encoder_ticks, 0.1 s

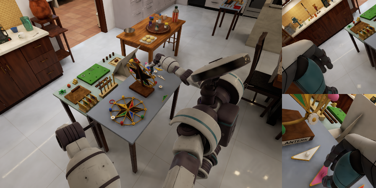R joints 58 33 -9 40 61 -65 -60, 843 -559 850, 4 0 -100, 85 52 4, 24, tips 21 36 153, 33 80 154, 9 80 155. L joints 77 108 -46 118 96 -66 15, 464 583 1334, 4 0 -100, -100 0 -4, 50, tips 21 -23 153, 34 -93 155, 9 -93 155. Torso joints 548. Base. Camera -61 690 2085, 44 -54 -71, -79 -62 -2
2709,2429,1949,2500,2747,1308,1367,24,21,36,153,33,80,154,9,80,155,2926,3280,1521,3386,3145,1295,2220,50,21,-23,153,34,-93,155,9,-93,155,548,0,0,2048

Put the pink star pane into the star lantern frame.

2716,2419,1950,2463,2750,1326,1340,24,21,36,153,33,80,154,9,80,154,2926,3280,1521,3385,3145,1295,2220,51,21,-22,153,34,-93,155,9,-93,155,548,0,0,2048
